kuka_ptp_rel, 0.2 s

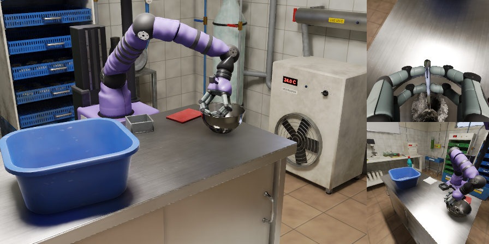R joints 7 46 57 91 -65 87 -135, 566 135 82, 19 -49 -85, -94 -35 0, 7, tips 18 -11 131, 18 11 131, -18 11 131, -18 -11 131. Torso joints 512. Camera 1688 -858 619, -75 57 -35, 61 79 -1

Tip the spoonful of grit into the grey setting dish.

PTP_REL {A1 0.02, A2 0.03, A3 -0.06, A4 -0.12, A5 0.01, A6 0.02, A7 -0.02}
GRIP(6.0)
SET_thumb({thumb_x 0.0, thumb_y -1.4, thumb_z 0.1})
SET_index({index_x 0.0, index_y 0.9, index_z 0.1})
SET_middle({middle_x 0.0, middle_y 0.9, middle_z 0.1})
SET_ring({ring_x 0.0, ring_y 1.2, ring_z 0.0})
